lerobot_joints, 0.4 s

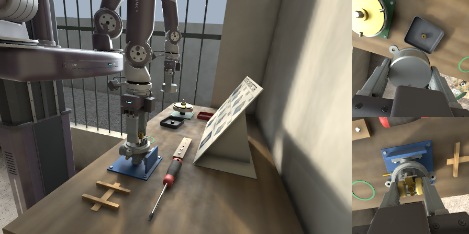R joints -22 49 4 128 -2 -1 23, 334 -78 99, 0 0 -100, 1 -100 0, 44. L joints 31 16 29 123 0 12 -23, 294 329 181, 0 0 -100, 15 -99 0, 70. Torso joints 849. Base. Camera 558 -514 325, -24 92 -32, 96 28 9
{"right_j1.pos": -22.0, "right_j2.pos": 48.7, "right_j3.pos": 4.4, "right_j4.pos": 128.4, "right_j5.pos": -1.5, "right_j6.pos": -1.4, "right_j7.pos": 23.2, "right_grip.pos": 46, "left_j1.pos": 31.0, "left_j2.pos": 15.6, "left_j3.pos": 29.2, "left_j4.pos": 123.1, "left_j5.pos": 0.1, "left_j6.pos": 11.8, "left_j7.pos": -22.7, "left_grip.pos": 75, "t1.pos": 848.6, "forward.pos": 0.0, "left.pos": 0.0, "turn_left.pos": 0.0}

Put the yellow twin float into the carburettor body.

{"right_j1.pos": -21.4, "right_j2.pos": 52.3, "right_j3.pos": -1.6, "right_j4.pos": 131.5, "right_j5.pos": -15.9, "right_j6.pos": -2.2, "right_j7.pos": 37.0, "right_grip.pos": 44, "left_j1.pos": 31.0, "left_j2.pos": 15.6, "left_j3.pos": 29.2, "left_j4.pos": 123.1, "left_j5.pos": 0.1, "left_j6.pos": 11.9, "left_j7.pos": -22.7, "left_grip.pos": 64, "t1.pos": 848.6, "forward.pos": 0.0, "left.pos": 0.2, "turn_left.pos": 0.0}
